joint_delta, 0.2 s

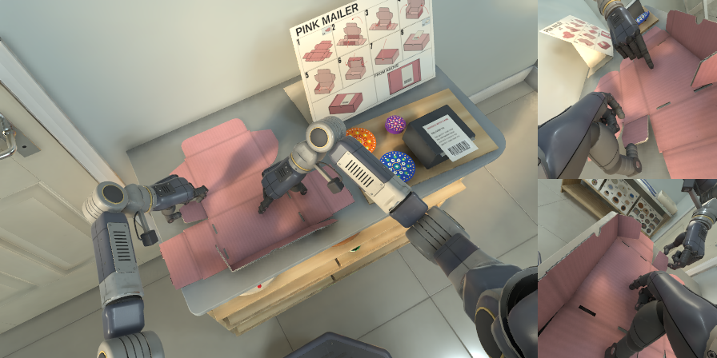R joints 22 44 -42 66 64 -86 -69, 530 -86 13, 1 1 -100, 5 100 1, 72, tips 15 -14 121, 16 103 124, 6 44 75, -10 40 66, -22 39 60. L joints 19 60 -45 39 79 -79 -78, 616 123 27, 2 -10 -99, -15 98 -10, 28, tips 16 -17 107, 16 -77 108, 6 -44 74, -10 -40 66, -22 -39 60. Torso joints 552. Base. Camera 166 83 915, 43 -17 -89, -46 -88 -6

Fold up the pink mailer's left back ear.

R496495495483495509489485t498506501i501488502m500500500r500500500l500500500 L487507501518498498533497t501498499i500501499m500500500r500500500l500500499 T499 B500500500
